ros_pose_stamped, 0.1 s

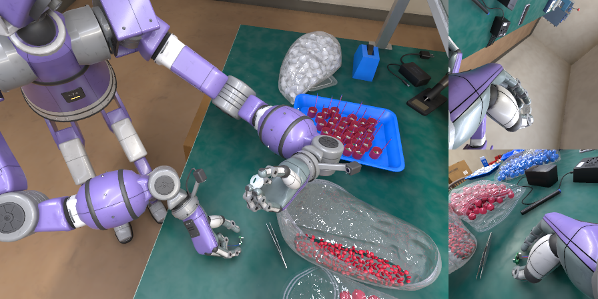R 579 194 768, 28 71 -65, 86 -48 -15, 19, tips 15 23 124, 16 71 125, 6 43 74, -10 40 66. L 596 217 1031, -13 -65 75, -33 74 58, 17, tips 15 -28 124, 24 -59 125, 6 -61 125, -10 -43 56. Camera 777 36 1453, -51 32 -80, 52 85 1
right_pose: {position: {x: 0.5793, y: 0.1937, z: 0.7683}, orientation: {x: -0.799, y: -0.433, z: -0.319, w: 0.270}}
right_gripper: {position: 0.0188}
right_thumb: {thumb_x: 0.0151, thumb_y: 0.0232, thumb_z: 0.1243}
right_index: {index_x: 0.0155, index_y: 0.0706, index_z: 0.1251}
right_middle: {middle_x: 0.0060, middle_y: 0.0434, middle_z: 0.0745}
right_ring: {ring_x: -0.0100, ring_y: 0.0404, ring_z: 0.0661}
left_pose: {position: {x: 0.5961, y: 0.2173, z: 1.0307}, orientation: {x: 0.334, y: -0.118, z: 0.138, w: 0.925}}
left_gripper: {position: 0.0168}
left_thumb: {thumb_x: 0.0148, thumb_y: -0.0282, thumb_z: 0.1240}
left_index: {index_x: 0.0238, index_y: -0.0588, index_z: 0.1248}
left_middle: {middle_x: 0.0062, middle_y: -0.0611, middle_z: 0.1246}
left_ring: {ring_x: -0.0099, ring_y: -0.0434, ring_z: 0.0558}

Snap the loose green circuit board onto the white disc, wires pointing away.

right_pose: {position: {x: 0.5821, y: 0.1968, z: 0.7663}, orientation: {x: -0.798, y: -0.435, z: -0.318, w: 0.270}}
right_gripper: {position: 0.0190}
right_thumb: {thumb_x: 0.0152, thumb_y: 0.0227, thumb_z: 0.1243}
right_index: {index_x: 0.0154, index_y: 0.0698, index_z: 0.1251}
right_middle: {middle_x: 0.0059, middle_y: 0.0434, middle_z: 0.0746}
right_ring: {ring_x: -0.0100, ring_y: 0.0404, ring_z: 0.0664}
left_pose: {position: {x: 0.5961, y: 0.2175, z: 1.0308}, orientation: {x: 0.333, y: -0.118, z: 0.138, w: 0.925}}
left_gripper: {position: 0.0019}
left_thumb: {thumb_x: 0.0157, thumb_y: -0.0432, thumb_z: 0.1201}
left_index: {index_x: 0.0228, index_y: -0.0546, index_z: 0.1235}
left_middle: {middle_x: 0.0058, middle_y: -0.0511, middle_z: 0.1205}
left_ring: {ring_x: -0.0099, ring_y: -0.0435, ring_z: 0.0558}
